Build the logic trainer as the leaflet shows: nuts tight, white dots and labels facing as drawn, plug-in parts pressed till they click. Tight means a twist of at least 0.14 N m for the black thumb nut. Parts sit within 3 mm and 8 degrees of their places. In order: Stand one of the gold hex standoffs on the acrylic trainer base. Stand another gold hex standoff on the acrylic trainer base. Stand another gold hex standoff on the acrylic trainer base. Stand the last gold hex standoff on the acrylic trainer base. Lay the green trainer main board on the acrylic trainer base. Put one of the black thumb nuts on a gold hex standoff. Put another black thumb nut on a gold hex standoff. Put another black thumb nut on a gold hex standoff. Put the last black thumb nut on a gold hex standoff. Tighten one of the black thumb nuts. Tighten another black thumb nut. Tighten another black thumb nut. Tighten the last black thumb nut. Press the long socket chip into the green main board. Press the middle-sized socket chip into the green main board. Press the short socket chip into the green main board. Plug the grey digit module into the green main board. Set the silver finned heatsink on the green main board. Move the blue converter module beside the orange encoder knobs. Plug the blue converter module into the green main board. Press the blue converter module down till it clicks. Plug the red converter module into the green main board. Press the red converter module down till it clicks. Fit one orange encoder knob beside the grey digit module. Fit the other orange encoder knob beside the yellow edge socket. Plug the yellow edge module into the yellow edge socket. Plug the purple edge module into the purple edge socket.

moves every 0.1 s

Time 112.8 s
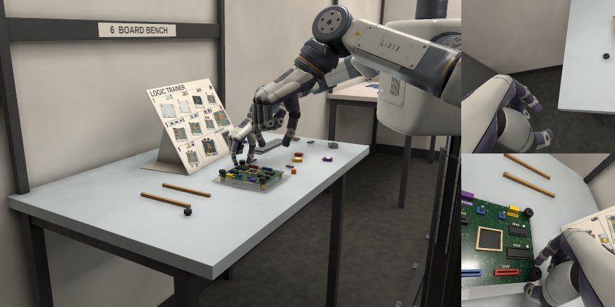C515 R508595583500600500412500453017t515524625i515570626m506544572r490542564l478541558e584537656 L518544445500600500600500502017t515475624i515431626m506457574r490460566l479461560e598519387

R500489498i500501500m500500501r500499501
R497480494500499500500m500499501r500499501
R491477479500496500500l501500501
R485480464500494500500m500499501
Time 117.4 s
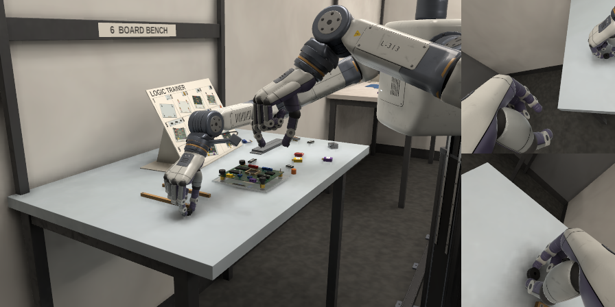C515 R472600496500600500446500416006t515531624i516561626m506543573r490541565l479539558e538547578 L518544445500600500600500502017t515475624i515431626m506457574r490460566l479461560e598519387

Rt501513496m500500497l501501497
Rm500500497r500500497
Rt501512497m500500497r500500497l500500498
Rm500500497l500500498
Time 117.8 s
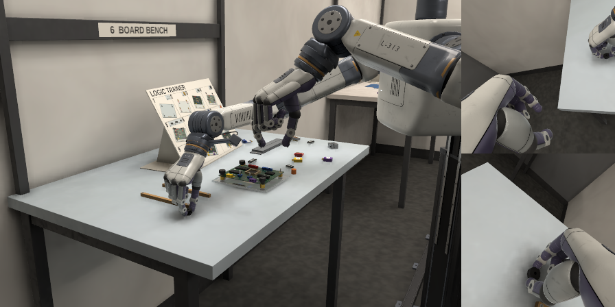C515 R472600496500600500446500416005t515532624i516561625m507544569r490540561l479540556e538547578 L518544445500600500600500502017t515475624i515431626m506457574r490460566l479461560e598519387

Rm500500497r500500497l500500498
hold
Rm500500497r500501497l500501498
R500494500
R500485500m500500497l500501498
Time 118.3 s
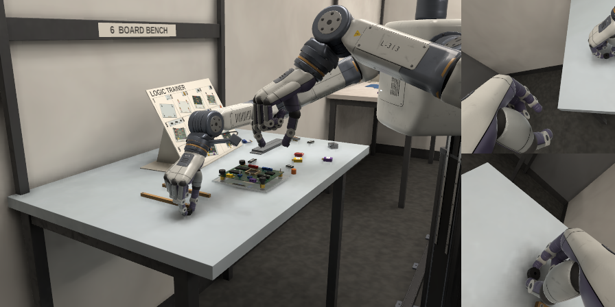C515 R472600496500600500446500416005t515532624i516561625m507544566r491541558l479541553e538547578 L518544445500600500600500502017t515475624i515431626m506457574r490460566l479461560e598519387

R504473504500498500500r499501498l500501498
R511465511500496500500
R520466521500494500500m500501499r499501499
R528474530500493500500
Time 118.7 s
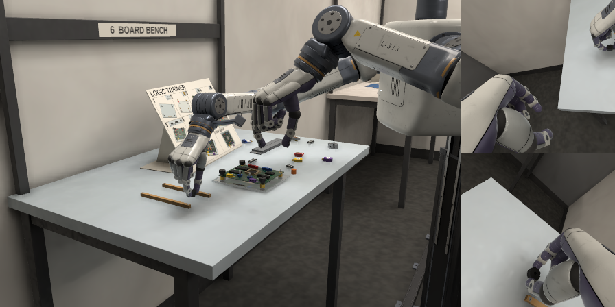C515 R476587500500600500450500414005t515532624i516561625m507544564r490542556l478542551e537544587 L518544445500600500600500502017t515475624i515431626m506457574r490460566l479461560e598519387

R535484537500492499500
R538493539500491499500e514503552
R539498539500491499500
R539500539500491499500
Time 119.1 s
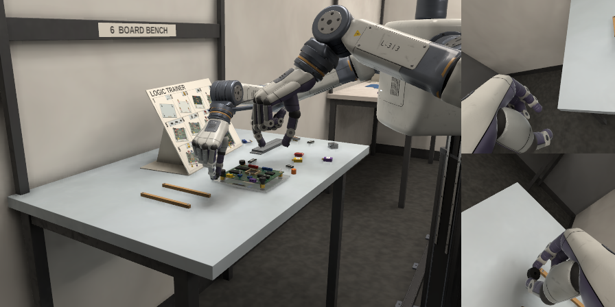C515 R490583516499600500460499408006t515532624i516561625m507545563r490542556l478542551e542545608 L518544445500600500600500502017t515475624i515431626m506457574r490460566l479461560e598519387

R539501539500491499500
R539501540500491499500
R539501540500491499500
R538501539500490499500
